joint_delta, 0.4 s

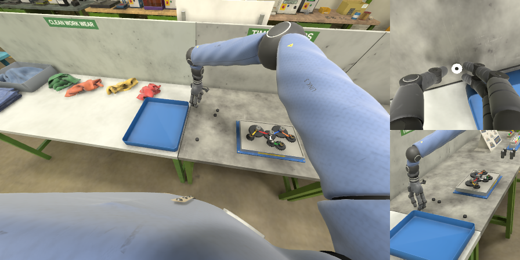R joints 96 -15 -122 59 -64 21 -4, 833 277 32, 1 0 -100, -99 17 -1, 32, tips 0 -28 176, 15 27 178, -15 27 178. Torso joints 721. Base. Camera 126 26 718, 54 21 -81, 35 -93 0

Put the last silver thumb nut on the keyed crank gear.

R499502500503501498501499t500500500i500500500m500500500 B500500500
